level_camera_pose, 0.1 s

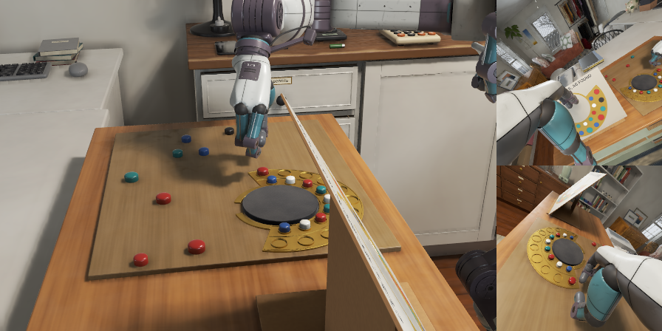R 4 434 983, 0 100 -1, -24 -1 -97, 11, tips 23 35 133, 26 78 136, 9 55 83. L 283 158 524, 0 100 0, 99 0 13, 119, tips 21 14 152, 30 -130 154, 6 -130 154. Base. Camera 479, -1 43 90, 100 2 0
R501608496500600499476499403011t500500500i500500500m500500500 L571539381500600500599500513119t500500500i500500500m500500500 B500500500

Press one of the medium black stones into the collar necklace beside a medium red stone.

R496608508500600499484499401020t501495500i499507499m500500507
